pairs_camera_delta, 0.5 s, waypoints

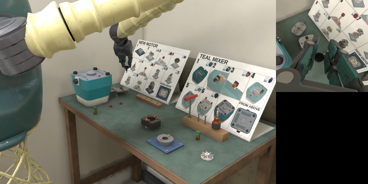R -57 -155 1453, 11 47 88, 98 7 -16, 21. Camera 1383, 0 -94 -35

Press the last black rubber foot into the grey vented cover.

position x=-141 y=-2 z=-70 rotation rx=-0.2 ry=-0.1 rz=+0.1 grip=-9
